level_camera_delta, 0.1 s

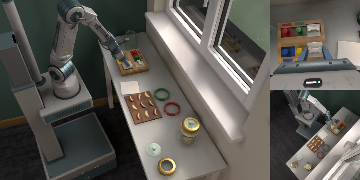R -58 1002 1239, 47 87 14, 30 0 -95, 47. Base. Camera 1079, 0 71 70, 100 1 0

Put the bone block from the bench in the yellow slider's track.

R500505500500500500494 B500500500
